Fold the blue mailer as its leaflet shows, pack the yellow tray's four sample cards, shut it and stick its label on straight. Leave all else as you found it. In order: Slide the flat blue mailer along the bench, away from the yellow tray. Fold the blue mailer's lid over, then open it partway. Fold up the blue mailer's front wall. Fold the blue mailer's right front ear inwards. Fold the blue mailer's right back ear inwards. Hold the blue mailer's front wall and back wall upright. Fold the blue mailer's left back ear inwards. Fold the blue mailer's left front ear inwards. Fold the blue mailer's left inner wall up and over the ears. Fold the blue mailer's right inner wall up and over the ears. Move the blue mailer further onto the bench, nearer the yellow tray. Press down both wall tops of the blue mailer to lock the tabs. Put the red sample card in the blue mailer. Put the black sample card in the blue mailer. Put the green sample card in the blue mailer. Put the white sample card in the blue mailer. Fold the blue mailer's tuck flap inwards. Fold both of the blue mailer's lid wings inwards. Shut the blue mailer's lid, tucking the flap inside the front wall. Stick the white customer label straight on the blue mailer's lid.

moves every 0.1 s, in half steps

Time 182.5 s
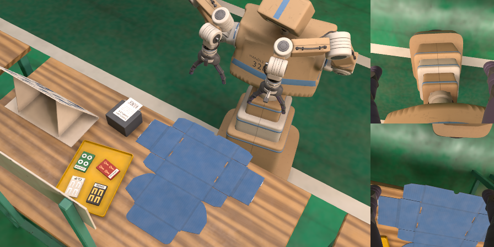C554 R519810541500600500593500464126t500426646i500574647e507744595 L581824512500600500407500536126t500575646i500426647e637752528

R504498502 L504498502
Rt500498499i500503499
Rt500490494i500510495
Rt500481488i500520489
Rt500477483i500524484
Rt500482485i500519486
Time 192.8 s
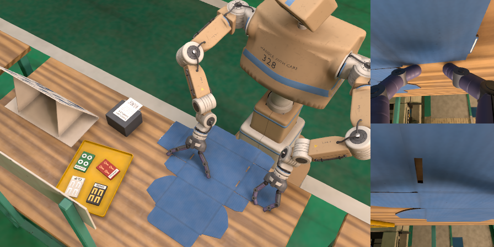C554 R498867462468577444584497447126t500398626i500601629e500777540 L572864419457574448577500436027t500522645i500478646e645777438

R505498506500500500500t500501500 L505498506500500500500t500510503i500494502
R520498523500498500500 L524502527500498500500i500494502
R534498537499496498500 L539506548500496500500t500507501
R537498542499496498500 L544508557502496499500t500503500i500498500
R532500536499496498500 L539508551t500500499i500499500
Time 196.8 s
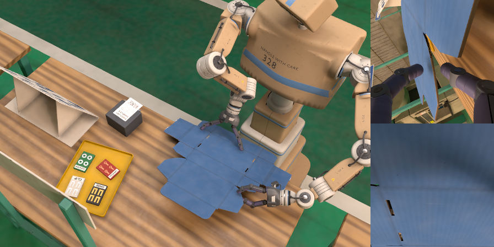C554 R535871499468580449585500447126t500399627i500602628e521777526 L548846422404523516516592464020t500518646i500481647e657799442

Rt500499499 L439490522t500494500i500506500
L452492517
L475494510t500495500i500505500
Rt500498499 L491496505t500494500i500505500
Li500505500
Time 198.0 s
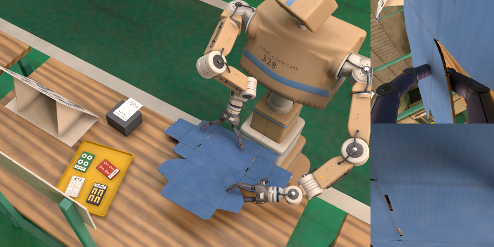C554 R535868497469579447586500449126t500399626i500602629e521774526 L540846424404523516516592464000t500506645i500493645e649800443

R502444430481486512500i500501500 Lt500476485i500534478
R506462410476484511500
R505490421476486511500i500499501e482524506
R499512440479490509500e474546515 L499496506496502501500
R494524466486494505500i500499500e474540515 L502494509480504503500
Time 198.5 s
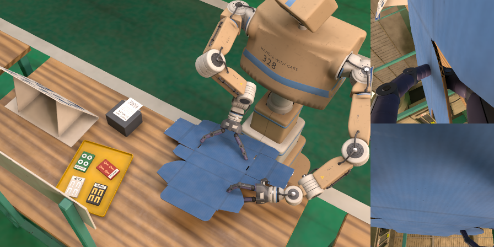C554 R536861477469565430591500459126t500399627i500602629e519775527 L540846424404522516515592464000t500506645i500492645e649800443

R493524485492498503500e479530511 L505494514464508505500
R495528494496498501500e484524512 L511494521448512507500
R496530498e490518510 L515492529439516509500
R494522499 L518476539432518510500
R497512502499500498500 L522460549430516511500e531450478
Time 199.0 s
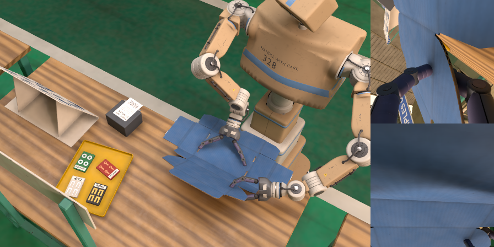C554 R535867474469562428592500460126t500398626i500603628e516782530 L543843429404522516503564424000t500508646i500493645e654795441

Ri500498501 L530456555430516511500
L534464560429518509500i500532479
L535474562430518508500
Ri500498501 L537484565430516508500e536480495
L538494569427516511500e537494499
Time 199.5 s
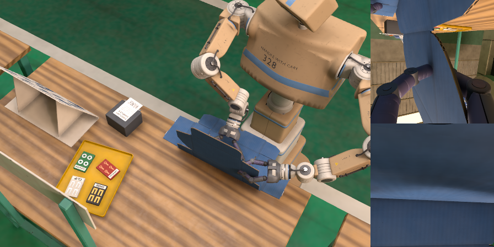C554 R535867474469561427592500460126t500398626i500603628e515782530 L552835444404522515485504401000t500508646i500494645e664785437

L538504569429516509500e535506503
Ri500498501 L540514568429516509500t500473483i500531480e530516507
L538524566432516510500e530526510
L536534563432516510500e521532511
L533542556436516509500e515538513
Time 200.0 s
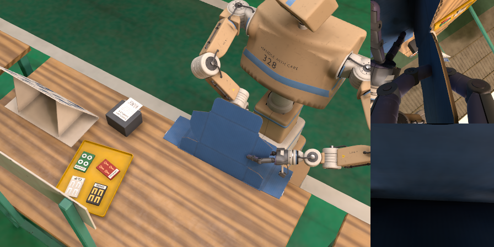C554 R535867474469561427592500460126t500398626i500602628e515781529 L563839461404522516475443422000t500507646i500494645e673789439

Rt500501500 L526540543448512507500e514538515
L518532529465508504500e507530512
L509520518483504501500t500474484i500530481
hold
Li500527483
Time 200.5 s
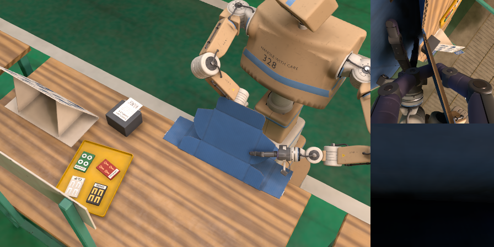C554 R535867474469561427592500461126t500399626i500603628e515781529 L566844467403521515474422442000t500509646i500496644e674795441

L505510509
Ri500498502
Rt500500501 L502508506504500495500
L491490489524496492500
Ri500496503 L478470469545490490500
L467462447561486488500t500472483
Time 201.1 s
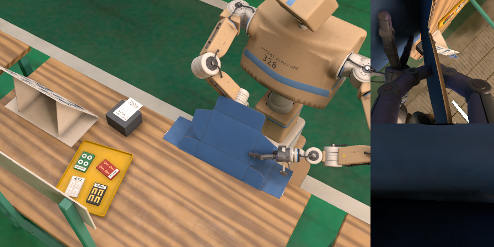C554 R535867473469561427592500461126t500398626i500603628e516781529 L563840463404522516474439425000t500507646i500495645e675792440

Rt500501500 L458462436571482488500
Ri500497502 L458474432573482487500
L458484432573482487500
L456496433573482487500
L458504436570482486500e459508499
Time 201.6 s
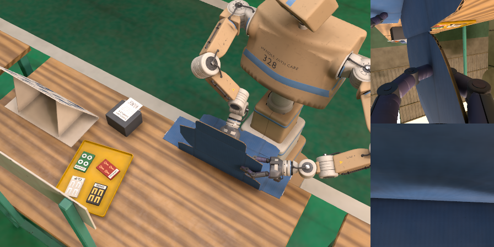C554 R535867473469561427592500461126t500398626i500603628e515781529 L553835445404522516483501401000t500508646i500494645e670790439

L459514441570482486500
L463518445567482489500
Rt500501501 L477514467545486493500
L490504490
hold
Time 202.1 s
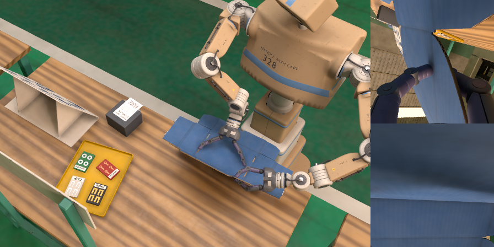C554 R535867473469561427592500461126t500398626i500602628e516781529 L547838435404523517493540408000t500508646i500494645e662793440

hold
R500504507t500501500i500486509 Lt500485492i500516492
R502502509 L500496500t500499500i500501500
R501500512 L514496492t500502500i500498500
R504498515i500487508 L533496477t500504500i500496500
R505498514i500487509 L556498462503498500500t500511499i500490500
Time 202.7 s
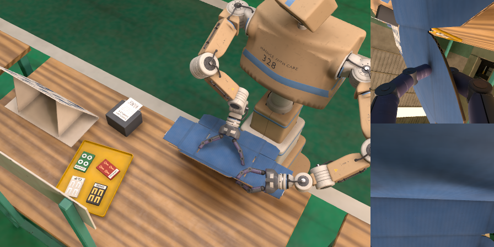C554 R535866475470561427592499461126t500399627i500595634e515782530 L550838433404523516494540408003t500511647i500491645e665793439

R504498515i500488508 L569498455504498499500t500513499i500486501
R501496514 L562496462504498499500t500508499i500490501
R499494511i500487508 L544496476509498498500t500503500
R499484508i500484509 L534492492525494490500
R500476507i500485507 L526488510544488481500
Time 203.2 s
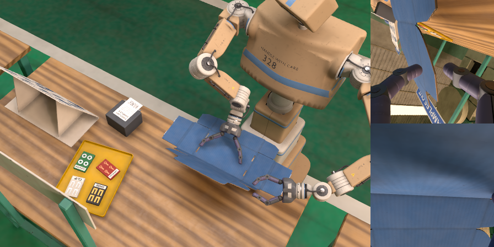C554 R536864476469562427592499460126t500400627i500581643e513784531 L565838424404524515499550413026t500522646i500480646e675791440

R502472506i500487504 L523482523559484472500e525468496
R499472506501498502500i500489501 L522480529570482469500e522464496
R495474509503494500500i500488500 L520480533573482467500
R489476511506492498500i500489500 L520480535572482465500
R482478519508484497500i500489500 L519482541563484467500
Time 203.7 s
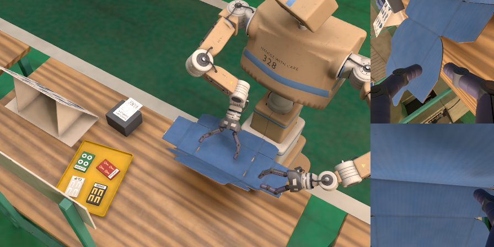C554 R534858478472563428593500464126t500400627i500560647e509779533 L571834431411540520530587461026t500522646i500479646e682782439

R477478526508474497500i500488500e439416542 L520484545552488470500
R479480531506468498500i500489500e431432561 L513490543531494478500
R480480533502462499500i500489500e425454580 L505494539512500486500
R482480536496458498500i500488500e426478590 L498498540500502487500
R483480543490448497500i500488500e424502611 L484500545498504484500
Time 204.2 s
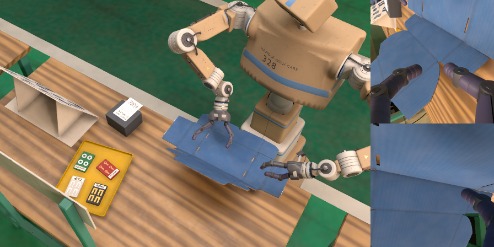C554 R530854486495567426600500493126t500400627i500544647e491765550 L574833442418551526549586485026t500522646i500479646e684779439

R485482549486440498500i500488500e427524635 L472502552495504481500e475492494
R496488561482434496500i500488500e440536642 L459504562492504473500e425478482
R515494572480434493500i500488500e460540632 L445508573487504467500e390464481
R535502584480436490500i500488500e477550621 L433510580484506462500e357458491
R551510592479438489500i500487500e493556599 L429514585482508461500e333456510
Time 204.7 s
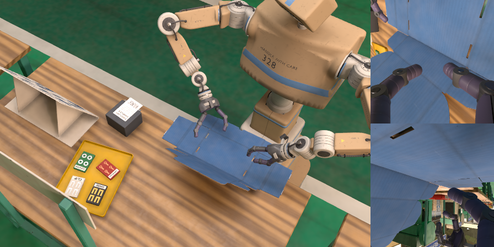C554 R533851502541555427588500548110t500400627i500526647e478774584 L562836459435573524569569476026t500522646i500479646e661772435

R543510573481454489500i500487500e500544566 L446510564487506470500
R521504537t500506505i500492497 L476502531
R510500510499494498500t500517512i500479490
Rt500511510i500497500 L506498498500500500500
Rt500511509
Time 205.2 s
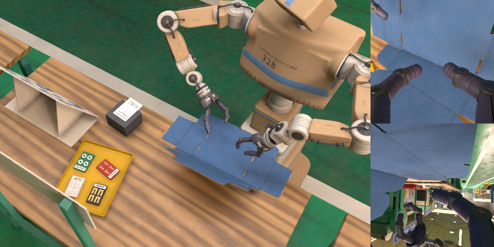C554 R539852512558547433576500565077t500412637i500506642e478779593 L555838467447582521577557471026t500522646i500479646e644767438

Rt500517509
Rt500528508
R503496500t500528504
Rt500523501 L504498499
Rt500518499
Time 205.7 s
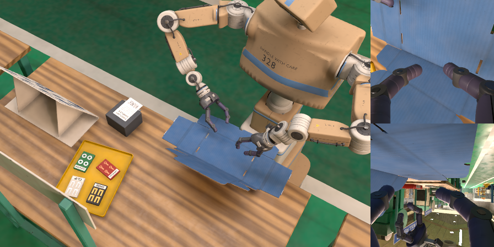C554 R539852512558547433576500565050t500446646i500512646e478779593 L554838467447582521577557471026t500522646i500479646e643767438

R504498502t500516500
Rt500513500
Rt500512500
Rt500512500
Rt500512500
